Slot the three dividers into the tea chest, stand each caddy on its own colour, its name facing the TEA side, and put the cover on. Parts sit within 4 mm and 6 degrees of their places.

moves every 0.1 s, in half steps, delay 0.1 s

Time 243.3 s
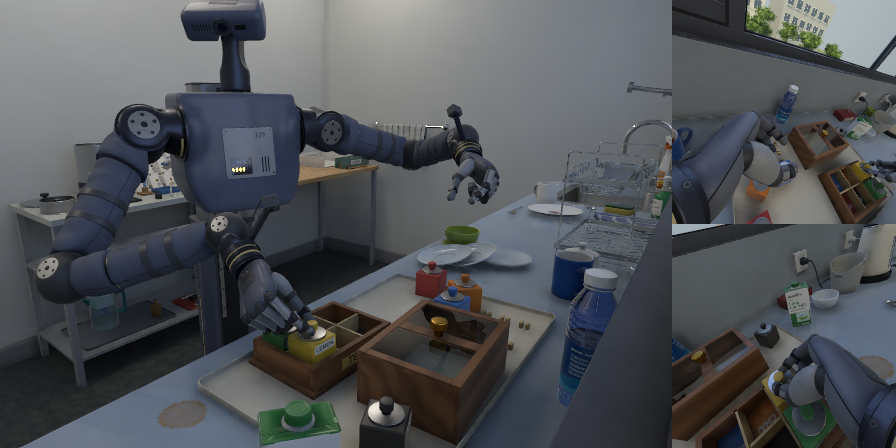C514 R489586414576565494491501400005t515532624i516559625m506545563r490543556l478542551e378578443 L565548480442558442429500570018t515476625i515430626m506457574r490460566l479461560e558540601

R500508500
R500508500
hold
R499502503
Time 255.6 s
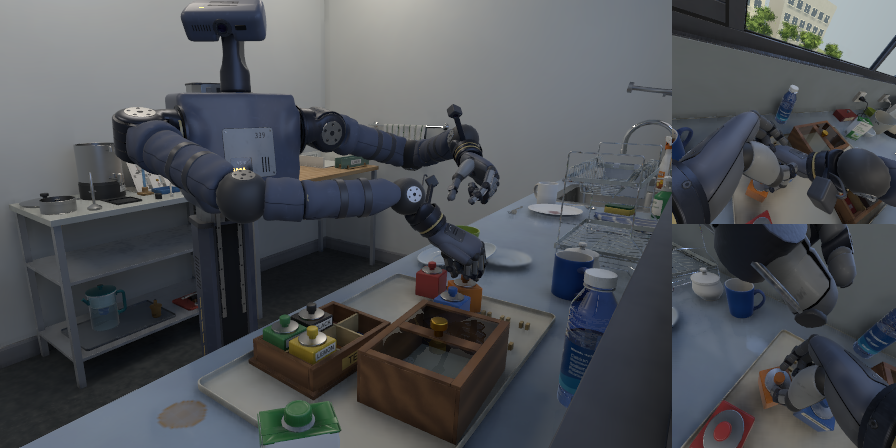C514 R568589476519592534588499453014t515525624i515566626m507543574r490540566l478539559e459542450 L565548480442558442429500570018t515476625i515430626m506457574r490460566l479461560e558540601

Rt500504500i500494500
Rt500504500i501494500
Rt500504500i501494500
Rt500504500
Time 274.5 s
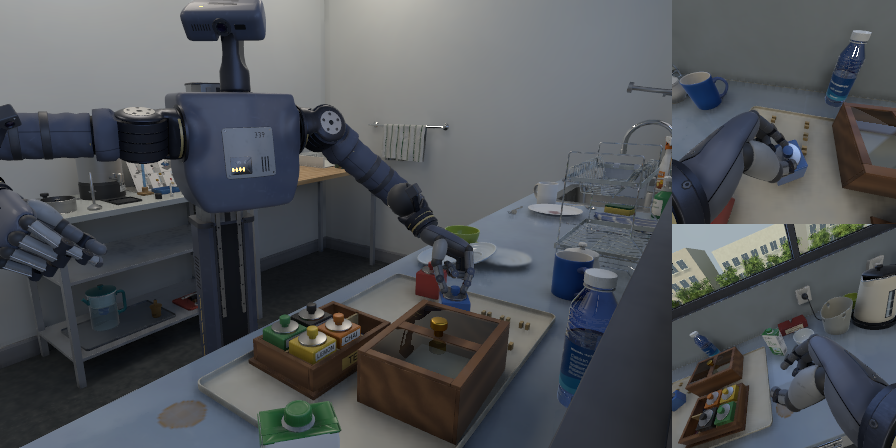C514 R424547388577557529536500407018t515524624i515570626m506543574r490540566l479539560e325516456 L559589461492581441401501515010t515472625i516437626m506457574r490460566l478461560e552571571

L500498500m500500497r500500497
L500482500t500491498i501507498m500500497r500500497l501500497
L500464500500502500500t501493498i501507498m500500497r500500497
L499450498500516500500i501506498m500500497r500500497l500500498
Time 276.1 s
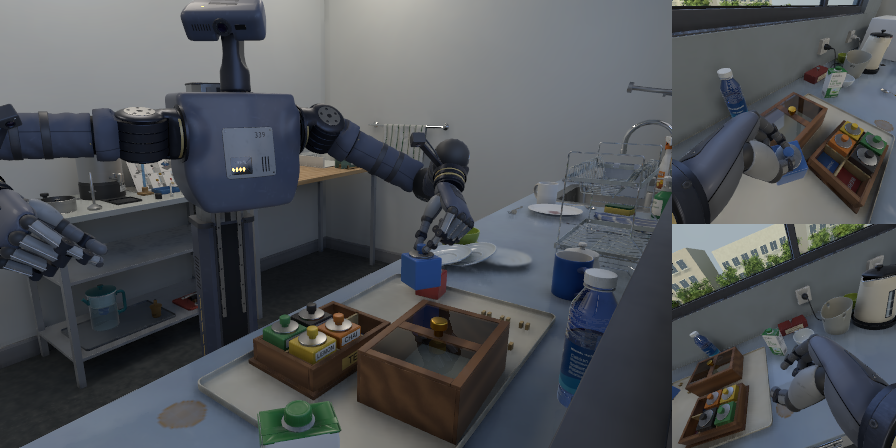C514 R424547388576557529536500407018t515524624i515570626m506543574r490540566l479539560e325516456 L538565450443581483471500596005t515467624i517440625m506455563r490458556l478458551e563556555

L454498470500556500500
L452498471500558500500r500499499
L451500470498558501500
L448502469498556501500
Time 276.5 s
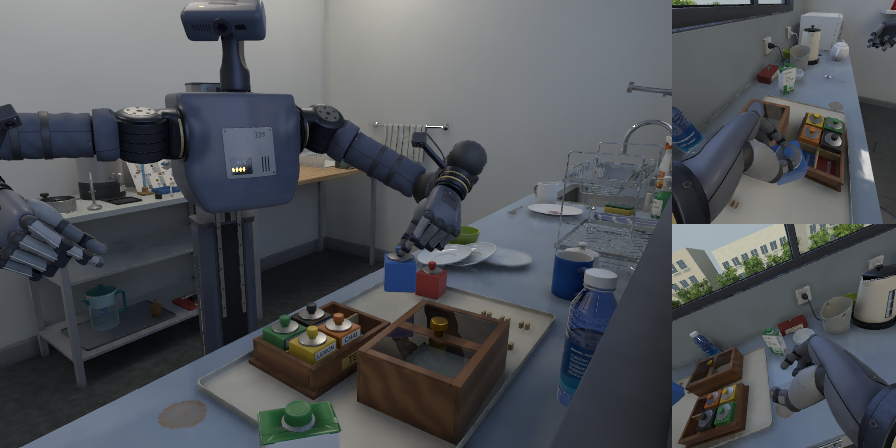C514 R424547388576557529536500407018t515524624i515570626m506543574r490540566l479539560e325516456 L529564445441580505509500600005t515467624i517440625m506455563r490458556l478458551e561556541

L447504469500554500500
L444512468499554498500
L445522470499550498500
L461534478500538500500
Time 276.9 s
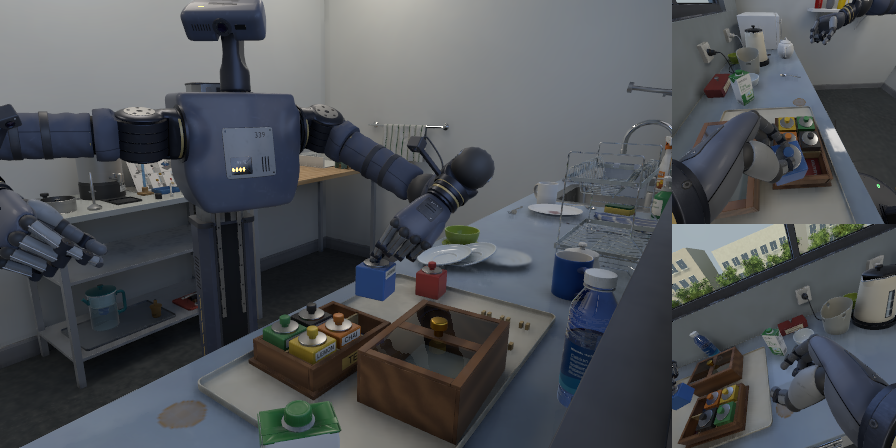C514 R424547388576557529536500407018t515524624i515570626m506543574r490540566l479539560e325516456 L516567438450580531554501584005t515467624i517440625m506455563r490457556l478458551e551553515

L480542489500524500500t503484495
L495540498500512500500
L501532502
L501518502
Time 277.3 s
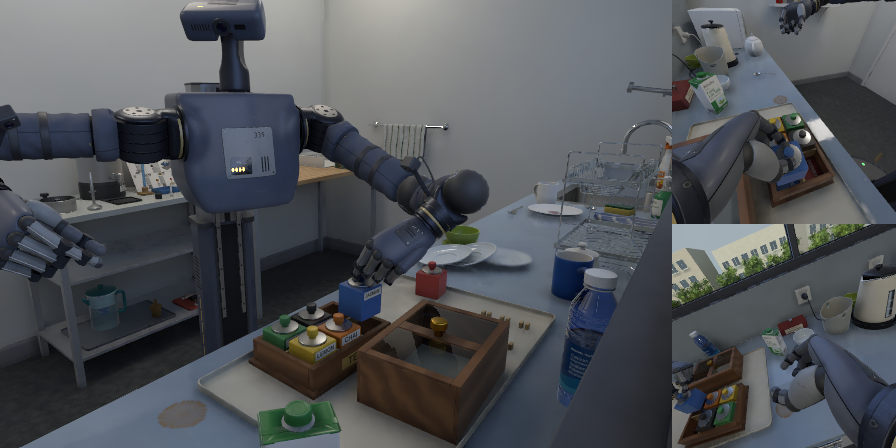C514 R424547388577557529536500407018t515524624i515570626m506543574r490540566l479539560e325516456 L512574436455580540567500575005t516467624i517440625m506455563r490457556l478458551e547553511

hold
hold
hold
hold
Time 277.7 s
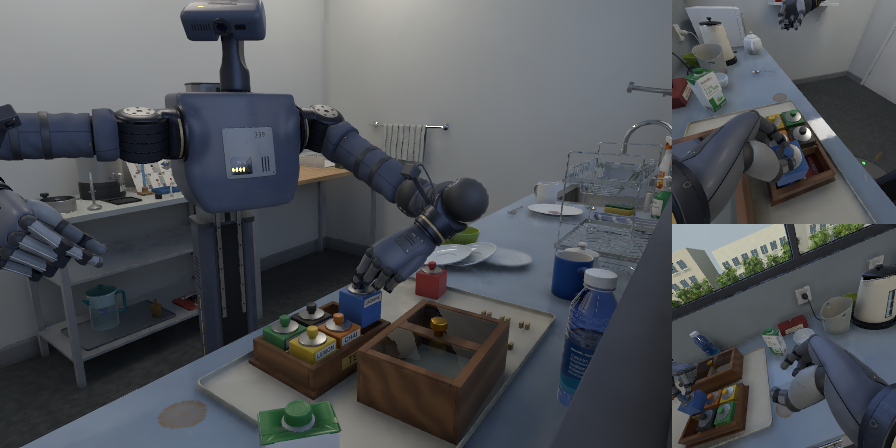C514 R424547388577557529536500407018t515524624i515570626m506543574r490540566l479539560e325516456 L512577437455580539567500575005t516467624i517440625m506455563r490457556l478458551e546554511

L502502499499498498500
L501506497
L501510497499498498500
L500510500
L500510500
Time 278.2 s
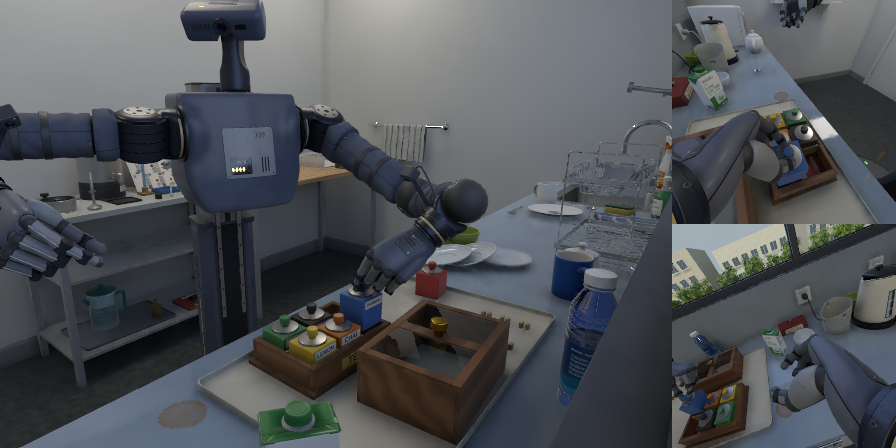C514 R424547388577557529536500407018t515524624i515570626m506543574r490540566l479539560e325516456 L512578436456581538565500576005t516467624i517440625m506455563r490457556l478458551e546555511

L500510500
L500510500
L500510500
L500508500
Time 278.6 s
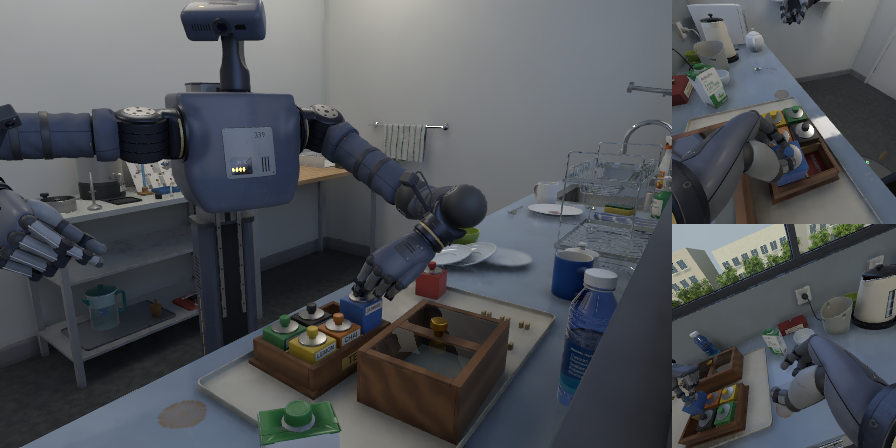C514 R424547388577557529536500407018t515524624i515570626m506543574r490540566l479539560e325516456 L512581436456581538565500576005t516467624i517440625m506455563r490457556l478458551e546556512

L500508500
L500510500
L501510502
L501508502
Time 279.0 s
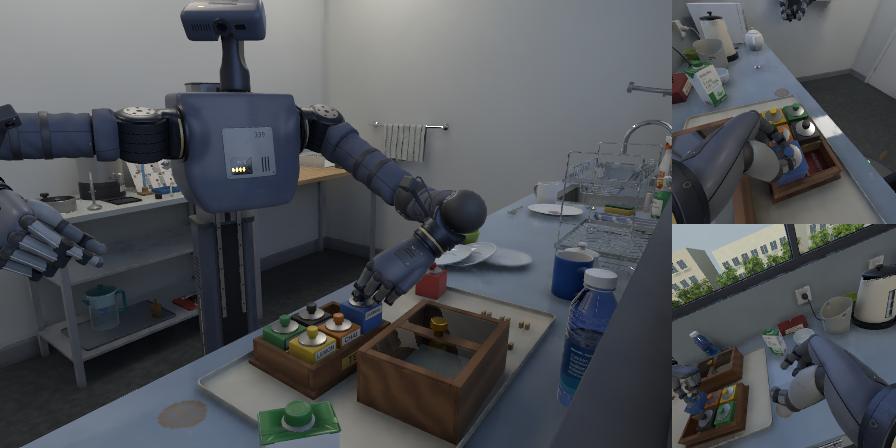C514 R424547388577557529536500407018t515524624i515570626m506543574r490540566l479539560e325516456 L512583436456581538565500576005t516467624i517440625m506455563r490457556l478458551e545557512

L500508500t503484495
L500510500
L500510500
L500510500
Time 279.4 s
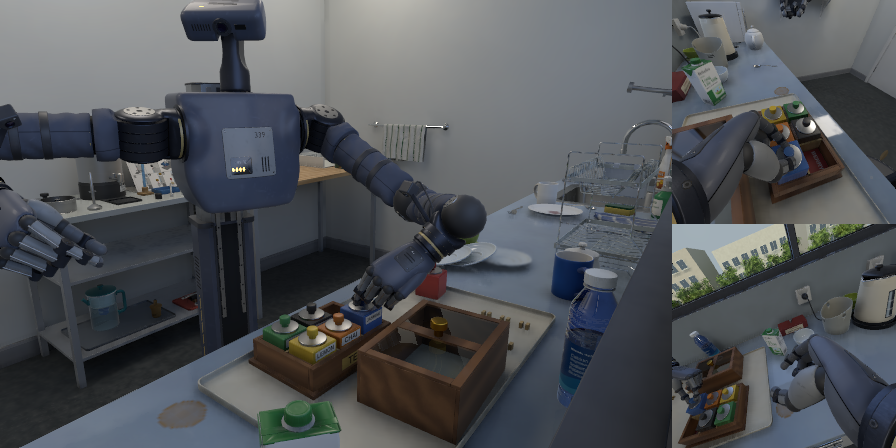C514 R424547388577557529536500407018t515524624i515570626m506543574r490540566l479539560e325516456 L512585436456581538565500576005t517467624i517440625m506455563r490457556l478458551e545557512

L500510500
L500510500
L500508500
L500504500
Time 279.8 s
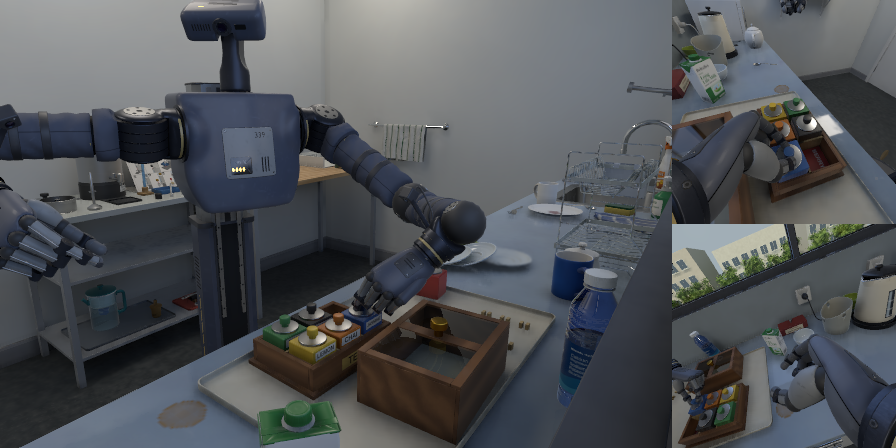C514 R424547388577557529536500407018t515524624i515570626m506543574r490540566l479539560e325516456 L512587436456581538565500576005t517467624i517440625m506455563r490457556l478458551e545558512

hold
hold
Lt501492498i500508498
L500496500t499500500i500501500
L500494500t500501500i500499500
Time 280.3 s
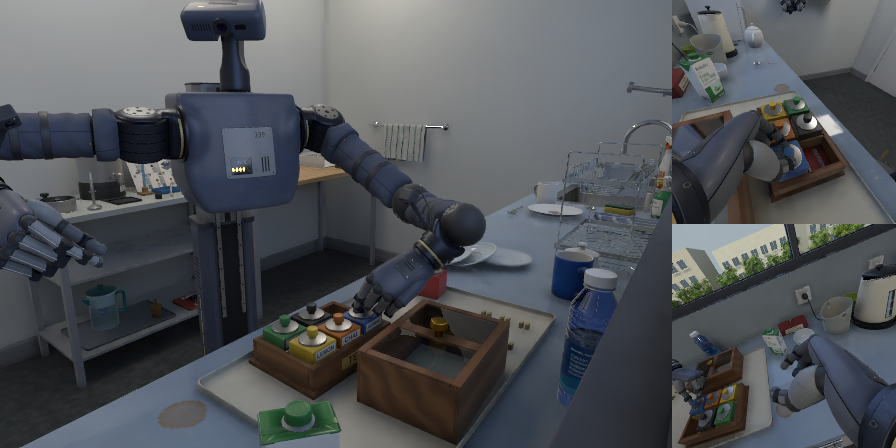C514 R424547388577557529536500407018t515524624i515570626m506543574r490540566l479539560e325516456 L512588436456581538565500576005t517467624i516440625m506455563r490457556l478458551e545558512

L500490500t501502500i501498500
L501476502500498500500t501503500i501496500e511490506
L505464506497492499500t500508500i500492500m500500502r500501502l500501501
L518464525496478495500t499511500i499489500m500501506r500503503l500500503
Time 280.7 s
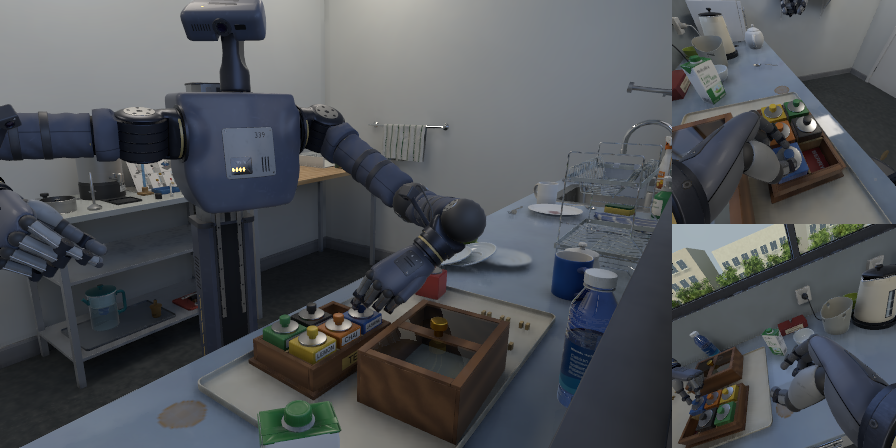C514 R424547388577557529536500407018t515524624i515570626m506543574r490540566l479539560e325516456 L512585436456581538565500576009t517470624i517437625m506455563r490457556l478458551e546557512

L531470545497464493500i498491500r500502506l500501504
L540480559496454491500t499505500m500500506r500501504l501503504
L542488564493446490500i499498500m500500505l501502505
L541496565494444487500m500501505r500500502
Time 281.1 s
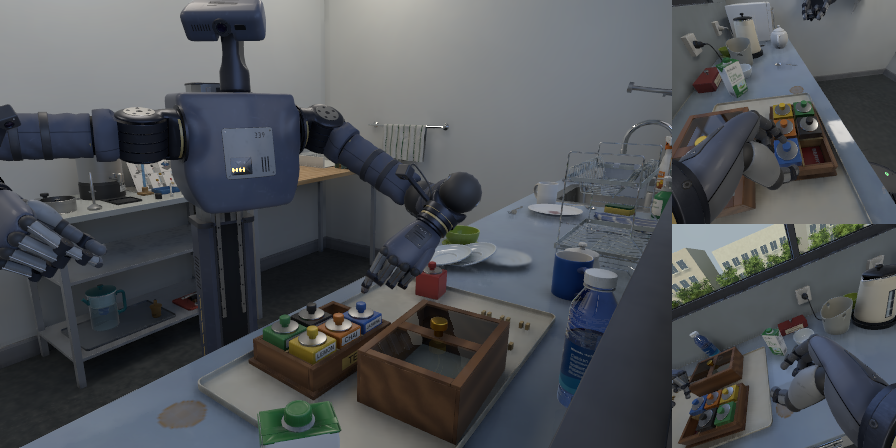C514 R424547388577557529536500407018t515524624i515570626m506543574r490540566l479539560e325516456 L519578445452585521539500592025t516481625i515426625m506456570r490460561l478461556e557560537

L536498560498444486500r500500502
L535498557499444487500r500500502l500500502
L534498555501444487500r500500502
L531498554502442486500r500500502
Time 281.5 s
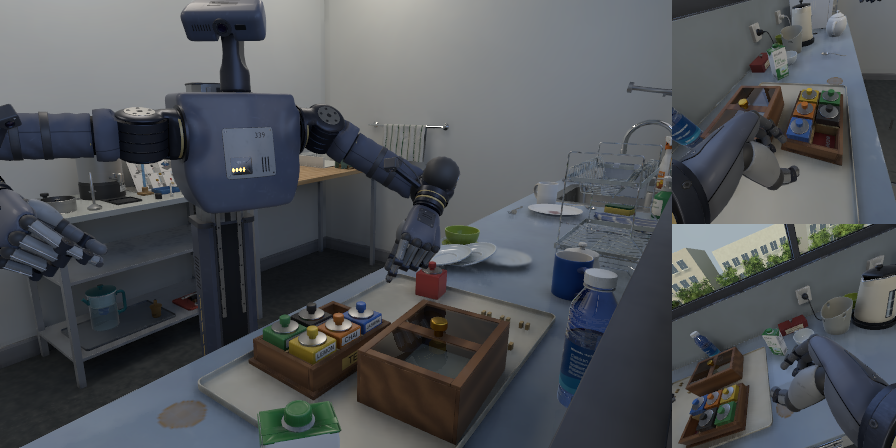C514 R424547388577557529536500407018t515524624i515570626m506543574r490540566l479539560e325516456 L527578456456590501502500600026t516482625i515425625m506457574r490460564l478461559e562559556

L530498552503442488500r500500502
L532500551505442487500
L534500551507442486500
L533500549508442488500
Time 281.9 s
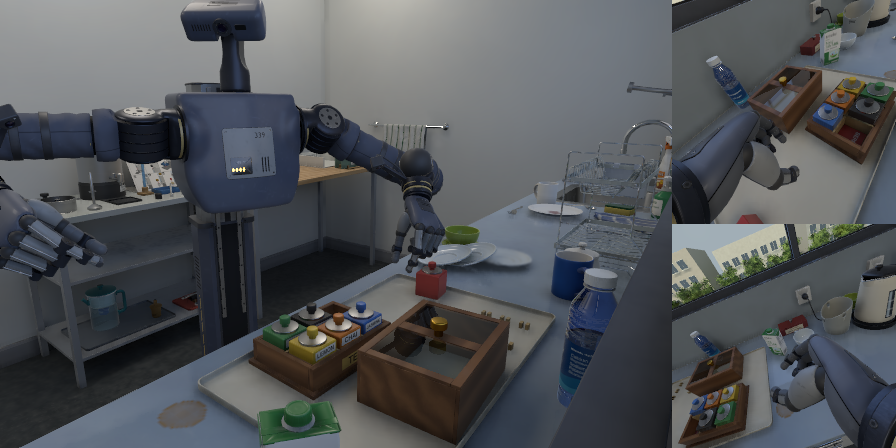C514 R424547388577557529536500407018t515524624i515570626m506543574r490540566l479539560e325516456 L535578468469594486460501591026t516482625i515425625m506457574r490460566l478461560e563554571

L533500549510442489500
L534500551511442491500
L537500553514442492500
L538502555515442493500
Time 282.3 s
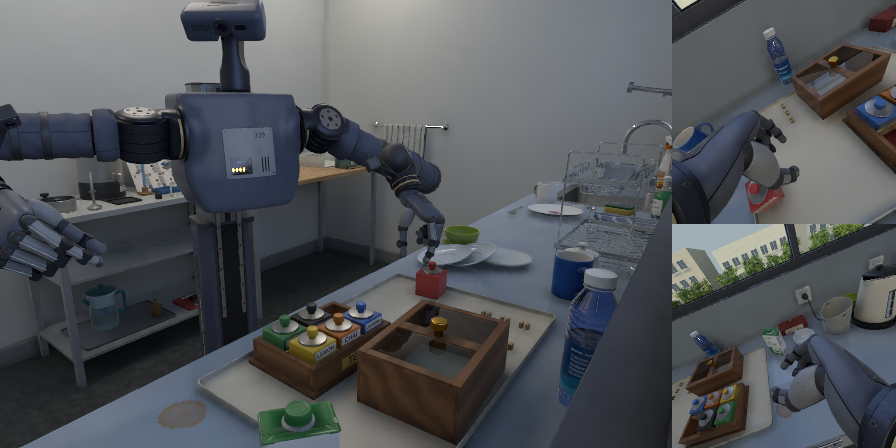C514 R424547388577557529536500407018t515524624i515570626m506543574r490540566l479539560e325516456 L542578478485597481425501566026t516482625i515425625m506457574r490460566l478461560e563553575

L539504557515444493500
L540506554515450495500
L536510550514456496500
L525518535510470498500
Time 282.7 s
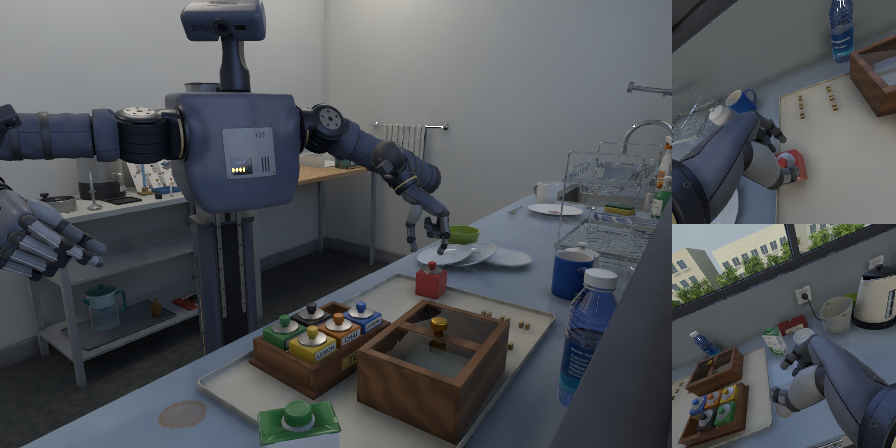C514 R424547388577557529536500407018t515524624i515570626m506543574r490540566l479539560e325516456 L551578491496599487405500530026t516482625i515425625m506457574r490460566l478461560e563554575

L513524518506484499500
L505516506
hold
L500500500
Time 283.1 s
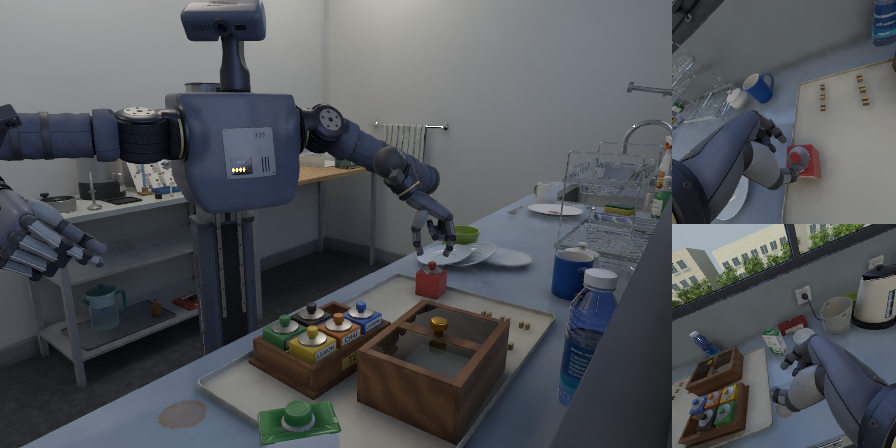C514 R424547388577557529536500407018t515524624i515570626m506543574r490540566l479539560e325516456 L555582496499600491401500515026t516482625i515425625m506457574r490460566l478461560e562555576

L500500500500498500500
hold
hold
L500516500501500502500t499495500i500504500
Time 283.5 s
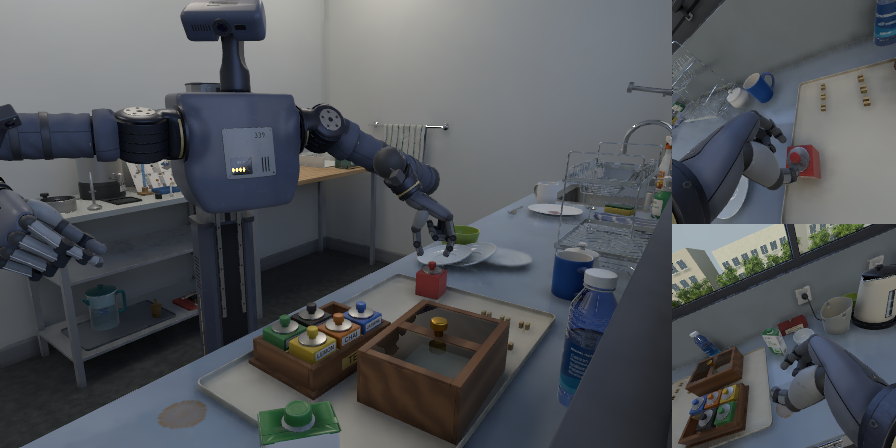C514 R424547388577557529536500407018t515524624i515570626m506543574r490540566l479539560e325516456 L555582496499600491401500514026t516482625i515425625m506457574r490460566l478461560e562555576

L500530500i500505500e498500510
L499536503t500498500i500502500
L499530503t501495499i501505499r500500499l501500499
L500518500t500498500i500502500r500499500l501500500
